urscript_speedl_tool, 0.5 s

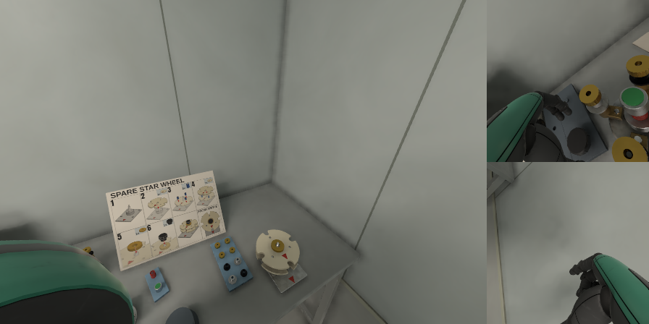R 597 355 -175, 37 93 0, 32 -13 94, 64, tips 15 -7 124, 15 101 125, 6 44 74, -10 41 66, -21 39 60. L -673 573 322, 0 100 0, 47 0 -89, 70, tips 15 -4 125, 24 -89 126, 6 -89 126, -10 -41 66, -22 -39 59. Base. Head 28 25. Camera 1489, 0 43 90, 100 1 0

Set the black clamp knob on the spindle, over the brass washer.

speedl(in_tool([0.000, 0.000, 0.000, 0.00, 0.00, 0.00]), a=5) # right
rq_move(84) # right
set_thumb([0.000, 0.000, 0.000]) # right
set_index([0.000, 0.000, 0.000]) # right
set_middle([0.000, 0.000, 0.000]) # right
set_ring([0.000, 0.000, 0.000]) # right
set_little([0.000, 0.000, 0.000]) # right
speedl(in_tool([-0.007, -0.001, 0.029, 0.00, 0.00, -0.02]), a=5) # left
rq_move(96) # left
set_thumb([0.000, -0.014, 0.000]) # left
set_index([0.000, 0.014, 0.000]) # left
set_middle([0.000, 0.016, 0.000]) # left
set_ring([0.000, 0.000, 0.000]) # left
set_little([0.000, 0.000, 0.000]) # left
set_base([0.000, 0.000, 0.000])
set_head([0.00, 0.00])
